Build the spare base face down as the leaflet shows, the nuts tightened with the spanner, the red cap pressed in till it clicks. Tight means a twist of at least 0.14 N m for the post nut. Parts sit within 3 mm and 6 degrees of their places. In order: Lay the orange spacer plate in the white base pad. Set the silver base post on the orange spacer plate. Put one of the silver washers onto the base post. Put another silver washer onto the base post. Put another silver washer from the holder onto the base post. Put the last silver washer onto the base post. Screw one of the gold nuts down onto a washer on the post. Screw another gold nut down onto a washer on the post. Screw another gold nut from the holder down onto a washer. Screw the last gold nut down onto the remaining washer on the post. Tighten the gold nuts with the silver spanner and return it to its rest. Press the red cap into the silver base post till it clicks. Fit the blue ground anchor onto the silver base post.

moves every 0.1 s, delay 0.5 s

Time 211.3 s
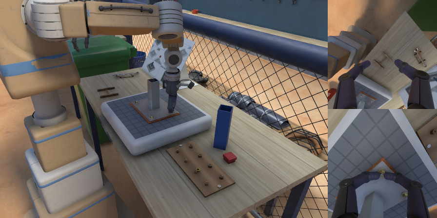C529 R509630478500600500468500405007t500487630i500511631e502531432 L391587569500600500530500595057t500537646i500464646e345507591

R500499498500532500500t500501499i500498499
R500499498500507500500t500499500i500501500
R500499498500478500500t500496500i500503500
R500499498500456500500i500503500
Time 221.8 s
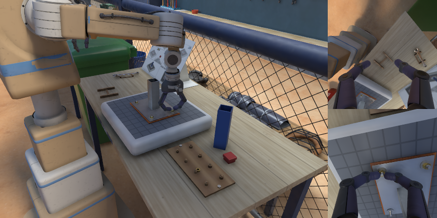C529 R508630478500600500402500479007t500487630i500511631e502537430 L391587569500600500530500595057t500537646i500464646e345507591

R499498500500445500500
R499498500500445500500
R499498499500445500500
R499499499500445500500e499488507
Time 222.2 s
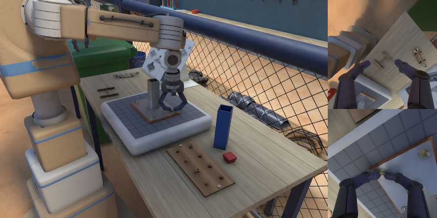C529 R509630478500600500400500492009t500486630i500512631e502538430 L391587569500600500530500595057t500537646i500464646e345507591

R499499499500445500500t500507500i500495500
R500498499500445500500
R499498499500449501500i500495500
R499499498500470501500t500500499i500499499
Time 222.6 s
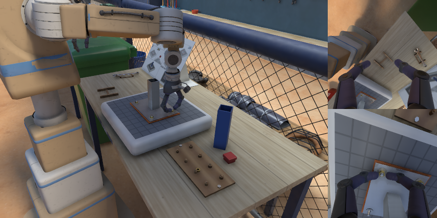C529 R509630478500600500437500422015t500484630i500515631e502534432 L391587569500600500530500595057t500537646i500464646e345507591

R499499498500493500500t500502497i500496497
R500499498500521500500t500503496i500493495
R500499498501543500500t500505496i500492495
R500499498500553499500t500505497
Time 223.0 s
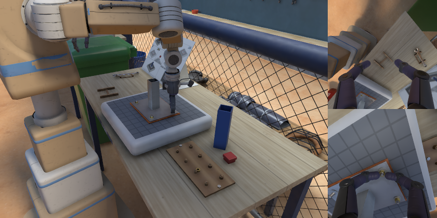C529 R509630478501600500515500401009t500487631i500513631e502529434 L391587569500600500530500595057t500537646i500464646e345507591

R499499499500555500500t500506497
R500499499500555500500i500493496
R500499498500555500500
R500499498500555500500
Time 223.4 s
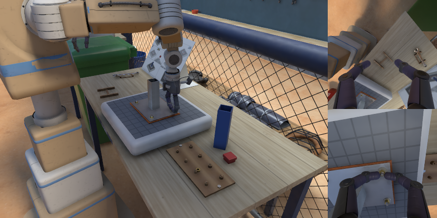C529 R509630478500600500519500402007t500487630i500511630e502529433 L391587569500600500530500595057t500537646i500464646e345507591

R500499498500556500500e499507500
R500499498500554500500
R500499497500552500500
R499499497500531500500
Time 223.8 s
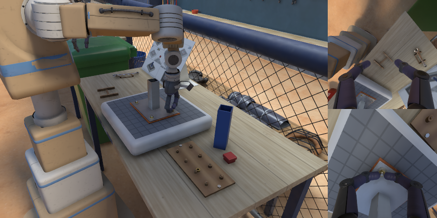C529 R508630478500600500450500414007t500487630i500511630e502533432 L391587569500600500530500595057t500537646i500464646e345507591

R499499497500512500500
hold
hold
R499499499500500500500
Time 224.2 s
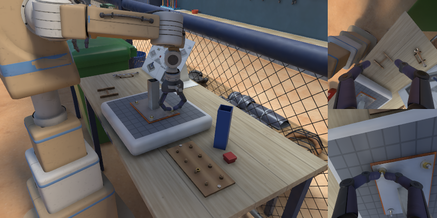C529 R509630478500600500402500480007t500488630i500511630e502537431 L391587569500600500530500595057t500537646i500464646e345507591

hold
hold
hold
R499499498500498500500t500504497i500493496
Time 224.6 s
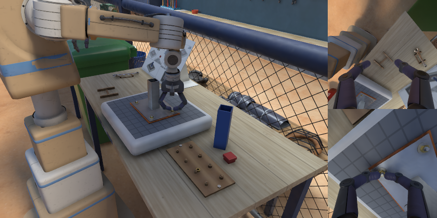C529 R509630478500600500400500508007t500488630i500511630e502538430 L391587569500600500530500595057t500537646i500464646e345507591

R499499497500494500500t500502499i500497499
R499499497500476500500t500499500i500501500
R499499498500456500500t500497500i500503500
R499499499500447500500t500496500i500504500
R499498499500445500500i500503500
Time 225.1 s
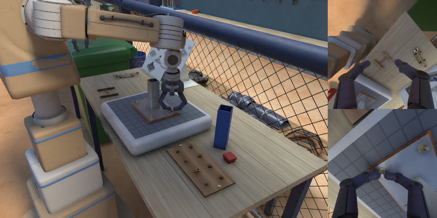C529 R509630478500600500400500509007t500488630i500511630e502538430 L391587569500600500530500595057t500537646i500464646e345507591

R500498500500445500500t500499500
R500498500500445500500
R499499499500446500500
R499499499501445500500t500506500i500495500e499487505
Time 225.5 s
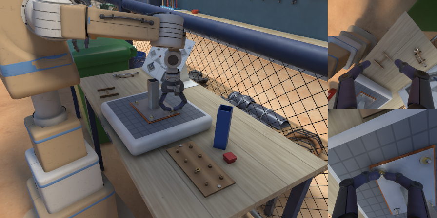C529 R508630478500600500407500464010t500486630i500513630e502536431 L391587569500600500530500595057t500537646i500464646e345507591

R499499499501446500500
R499498499500449500500i500495500
R499499498500469500500t500500499i500499500
R500499498500494500500t500502497i500496497
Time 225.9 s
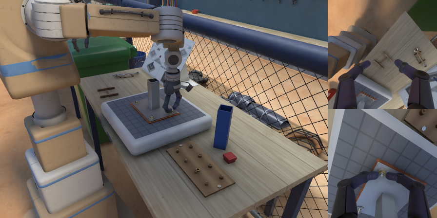C529 R509630478500600499454499411014t500484630i500515630e502533432 L391587569500600500530500595057t500537646i500464646e345507591

R500499498500522500500t500504497i500493496
R500499499500543500500t500505496i500492495
R500498499500553500500t500505497
R500499498500554500500t500506497
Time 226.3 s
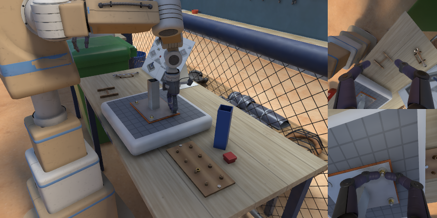C529 R508630478500600500533500405008t500487631i500512631e502528434 L391587569500600500530500595057t500537646i500464646e345507591

R499499498500556500500i500492496
R499498498500556499500
R500499498500556500500
R499499498500555500500
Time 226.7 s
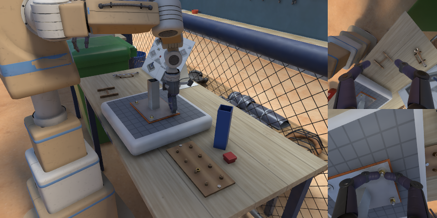C529 R508630478500600500499500400008t500487630i500511630e502531433 L391587569500600500530500595057t500537646i500464646e345507591

R499499499500554500500
R499499499500552500500
R499499500500533500500
hold
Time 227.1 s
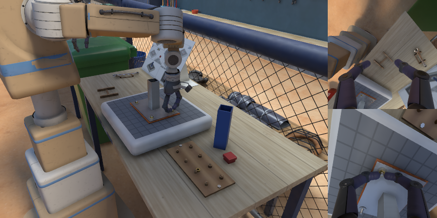C529 R508630478500600500433500426008t500487631i500511631e502534431 L391587569500600500530500595057t500537646i500464646e345507591

hold
R499499499500500500500
hold
Rt500504497i500493496
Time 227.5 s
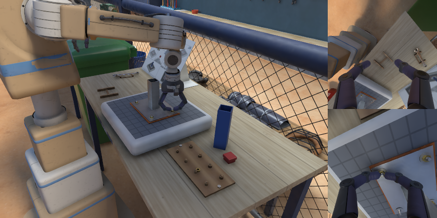C529 R509630478500600500400500504007t500488631i500511631e502539430 L391587569500600500530500595057t500537646i500464646e345507591

Rt500502499i500498499
R499497499t500499500i500501500e500495503
R500487498t500497500i500504500e502486501
R500477495500498500500t500494500i500506500e504476499
R503483483500488500500t500494500i500506500e506477491
R507494471500476501500
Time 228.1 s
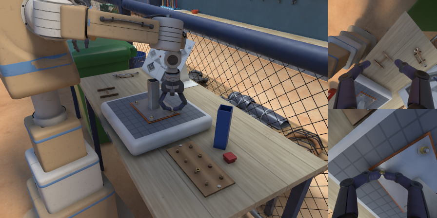C529 R508630478500600500400500508007t500488630i500511631e502539430 L391587569500600500530500595057t500537646i500464646e345507591

R510503461500469501500
R512507456500464500500
R512509455500463500500
R512509453500462500500
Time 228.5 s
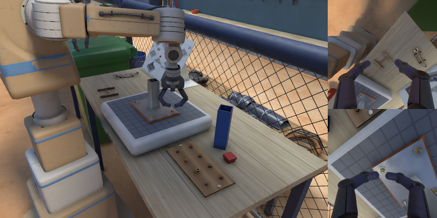C529 R509624476500600500400500504015t500484631i500515631e503533429 L391587569500600500530500595057t500537646i500464646e345507591

R513509454500462500500
R513509453500461500500
R512508454500462500500
R512509455500462500500
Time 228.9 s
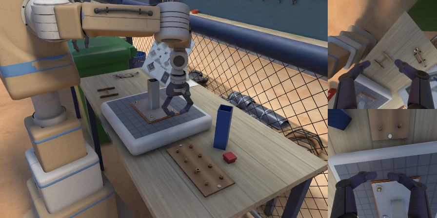C529 R515627457500600500413499450021t500481630i500518631e505529412 L391587569500600500530500595057t500537646i500464646e344508591

R512509455500462499500e493506473
R512509454500462499500e492506474
R511509454500462500500e492504478
R511508457500464500500e492504481
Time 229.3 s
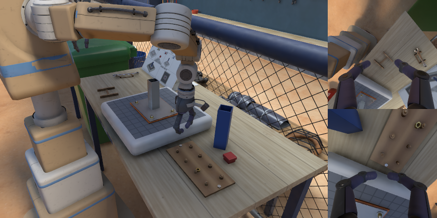C529 R520631440499600500448499415021t500481630i500518631e504529401 L391587569500600500530500595057t500537646i500464646e344508591

R509506467500471499500e494507486
R506504476500479500500
R502501487500489500500
hold
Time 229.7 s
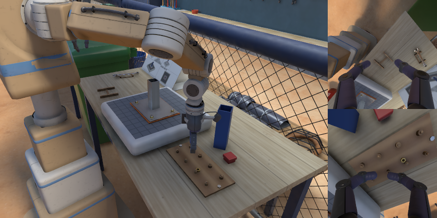C529 R527636417500600500510500400021t500481630i500518631e500530385 L391587568500600500530500595057t500537646i500464646e345507591

hold
hold
hold
R499498500
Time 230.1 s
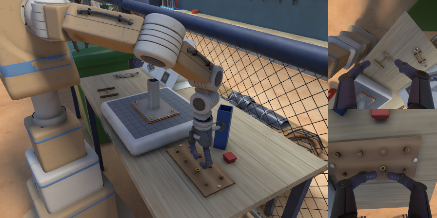C529 R530639406500600500539500408021t500481630i500518631e498532381 L391587568500600500530500595057t500537646i500464646e345507591

R499498501
R499497502
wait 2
R498499500
hold
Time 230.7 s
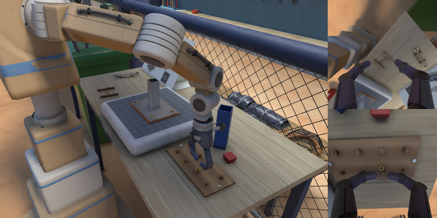C529 R530639406500600500541500409021t500481630i500518631e498532380 L391587568500600500530500595057t500537646i500464646e345507591

hold
hold
hold
hold
hold
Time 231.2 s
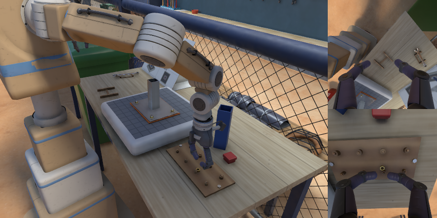C529 R530639407500600500541500409021t500481630i500518631e498532380 L391587568500600500530500595057t500537646i500464646e345507591

R499506499500497499500
R498513498500494499500
R498513499
R499511499500498500500
R499510499
R498509500
R498505500
hold
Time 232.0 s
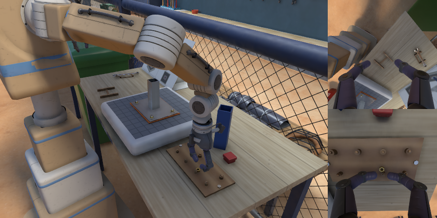C529 R530642406500600500545500410021t500481630i500518631e498533381 L391587568500600500530500595057t500537646i500464646e345507591

hold
Rt500506500i500495500
hold
Rt500506500i500495500
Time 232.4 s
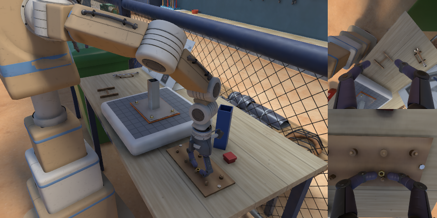C529 R529647406500600500546500411021t500481630i500518631e499536384 L391587569500600500530500595057t500537646i500464646e345507591

Rt500504500i500494500
Ri500494500
Rt500499498i500497498
Rt500501497i500495496
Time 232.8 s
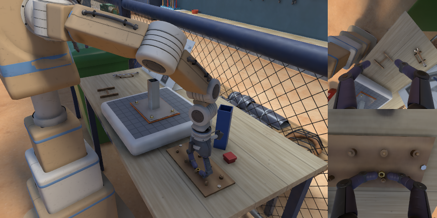C529 R530648406500600500546500411014t500485631i500515631e499536384 L391587569500600500530500595057t500537646i500464646e345507591

Rt500504496i500493494
Rt500502499i500497498
R499498500
R499497500t500502499i500497498
R499496500t500505499i500494498
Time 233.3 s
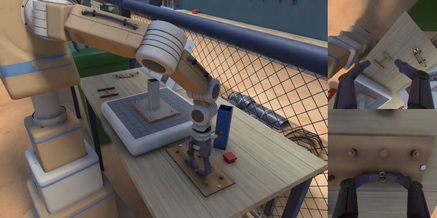C529 R530647406500600500546500411008t500487631i500512632e499536384 L391587569500600500530500595057t500537646i500464646e345507591

R499495500t500505498i500494497
R499493500i500493497
R499492500t500505497i500492496
R499494500
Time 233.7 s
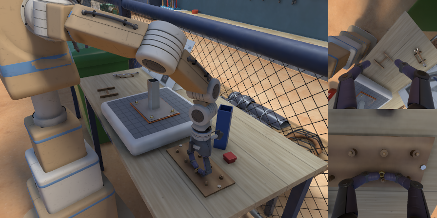C529 R530647406500600500546500411008t500486629i500511630e499536384 L391587569500600500530500595057t500537646i500464646e345507591

hold
hold
R498486503
R497475508500498500500
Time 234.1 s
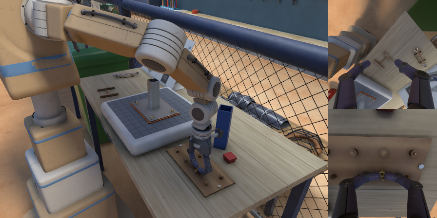C529 R530645406500600500546500411007t500487630i500511630e499535383 L391587568500600500530500595057t500537646i500464646e345507591

R493476525500494500500
R490480544500490500500
R488482555500487500500
R487482556500486501500
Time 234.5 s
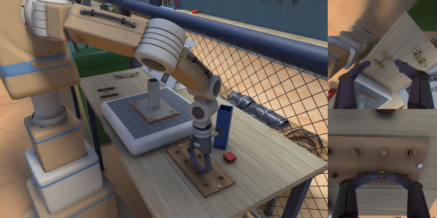C529 R530643407500600500546500411007t500487630i500511630e498534382 L391587569500600500530500595057t500537646i500464646e345507591

R487482557500486501500
R487482558500486500500e511492546
R486483557500486500500e508492548
R487483556500486500500e505492550
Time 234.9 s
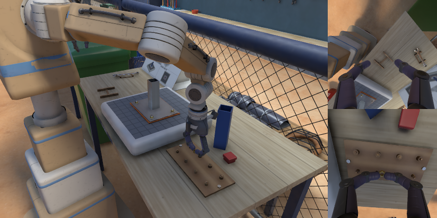C529 R527635420501600500556500417007t500487630i500511630e500531384 L391587568500600500530500595057t500537646i500464646e345507591

R487482558500486500500
R487483556500486501500
R487483556500486501500
R486483556501486500500
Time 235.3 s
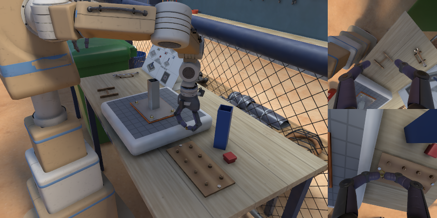C529 R521628445500600500572500431007t500487630i500511630e504528401 L391587569500600500530500595057t500537646i500464646e345507591

R481487556501485499500
R475493553500485500500
R467501547500486500500
R461507542501486500500
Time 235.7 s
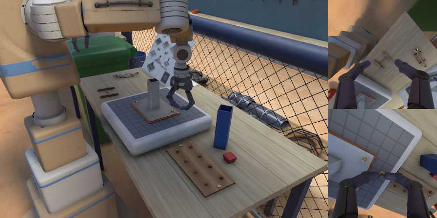C529 R516621470500600499585500448007t500487630i500511630e504524422 L391587569500600500530500595057t500537646i500464646e345507591

R461511536501486500500
R466513528501489500500
R477514516501493500500
R489514507
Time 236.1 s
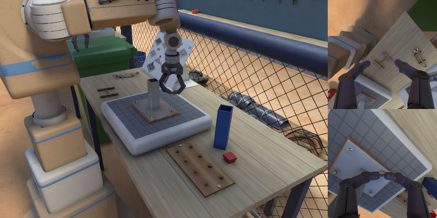C529 R504617497500600499595500470007t500487630i500511630e495523449 L391587569500600500530500595057t500537646i500464646e345507591

R497509501
hold
hold
hold
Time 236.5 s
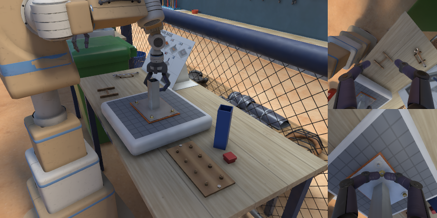C529 R490622509500600500599500486007t500487630i500511630e487526460 L391587569500600500530500595057t500537646i500464646e345507591

hold
hold
R500499497
R500499496
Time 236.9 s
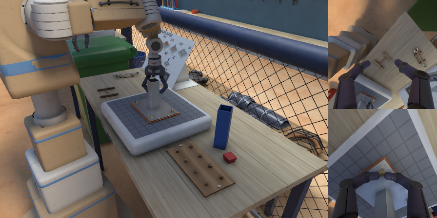C529 R489626510500600500599500487007t500487630i500511630e484529463 L391587569500600500530500595057t500537646i500464646e345507591

hold
hold
hold
hold
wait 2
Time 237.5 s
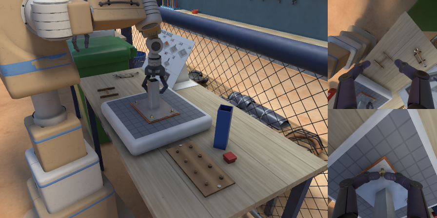C529 R489626510500600500599500487007t500487630i500511630e485529462 L391587569500600500530500595057t500537646i500464646e345507591

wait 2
R500499498
R500500499
R500502499
R500503498
R499502498
R499502498
R500503498
R500503498
hold
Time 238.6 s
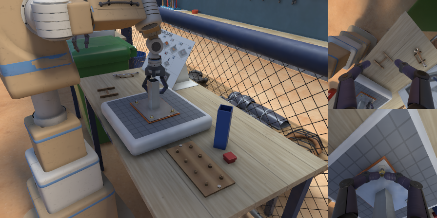C529 R489627510500600500599500487007t500487630i500511630e485530462 L391587569500600500530500595057t500537646i500464646e345507591

hold
R499499498
hold
hold
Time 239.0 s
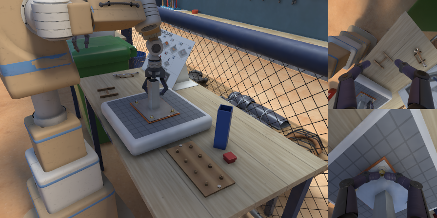C529 R490629510500600500599500487007t500487630i500511630e484531463 L391587569500600500530500595057t500537646i500464646e345507591

hold
R499499499500521500500
R499499499500542500500
R499499499500550500500
R499499499500551500500
R500499499500551500500
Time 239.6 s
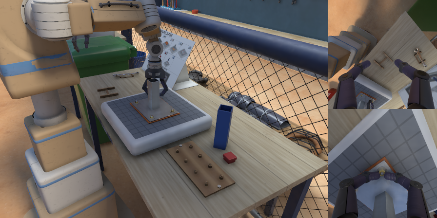C529 R489629510500600500599500487007t500487630i500511630e484532463 L391587569500600500530500595057t500537646i500464646e345507591

R500499499500548500500t500504498i500494497
R501499499500530499500t500501499i500498499
R501499499500506499500t500499500i500501500
R501499499500479500500t500496500i500503500
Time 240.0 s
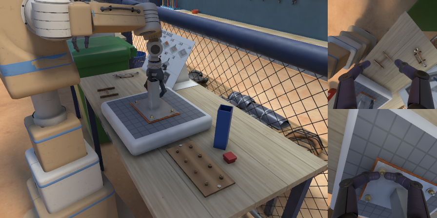C529 R489629510500600500575500434007t500487630i500511631e484534462 L391587569500600500530500595057t500537646i500464646e345507591

R500498499500460500500
R499498498500451500500t500498500i500503500
R499499498500450500500t500506500i500495500
R500499498500449500500i500495500
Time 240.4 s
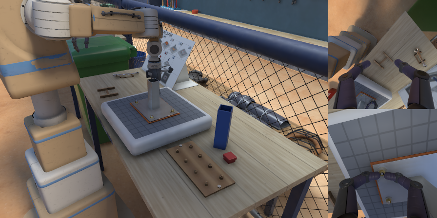C529 R489629510500600500530500405007t500487630i500511631e484538462 L391587569500600500530500595057t500537646i500464646e345507591

R500498498500453501500i500495500
R500499497500471501500t500501499i500498498
R500499497501494500500t500502497i500496496
R500499498500520500500t500504496i500493495
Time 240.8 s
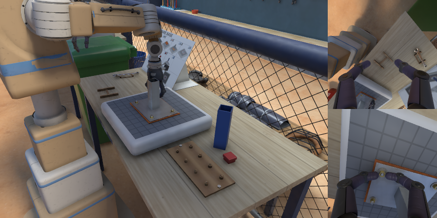C529 R489629510500600499584499445012t500485630i500514631e483534463 L391587569500600500530500595057t500537646i500464646e345507591

R500499498500540500500t500505497i500493496
R499498498500549500500t500506497
R499499498500551500500
R500499498500551500500
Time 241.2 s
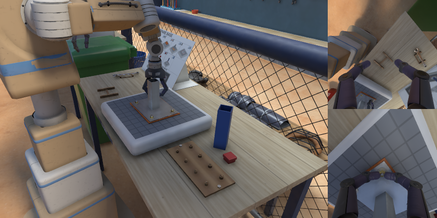C529 R490629510500600500599500486007t500487631i500511631e483532464 L391587569500600500530500595057t500537646i500464646e345507591

R500499498500548499500t500504497i500494497
R500499498500529499500t500501499i500498499
R500499498500505500500t500499500i500501500
R500499499500480500500t500497500i500503500
